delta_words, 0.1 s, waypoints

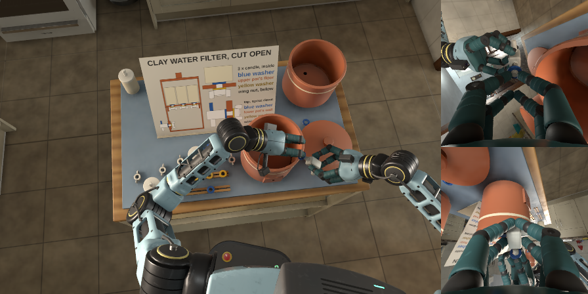R 278 920 257, -66 71 23, -36 -3 -93, 0, tips 19 -5 130, 19 8 130, -19 18 131, -19 -18 131. L 216 878 295, 86 52 2, -50 82 27, 7, tips 19 12 130, 19 -11 130, -19 -7 130, -19 5 130. Base. Camera 1941, 0 95 32, 100 0 0

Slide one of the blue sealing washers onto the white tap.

R right 0 tipaway 0t500502499i500497499m500494498r500505499 L right 0 tipaway 0 open 4t500503500i500497500m500493500r500508500 B500500500
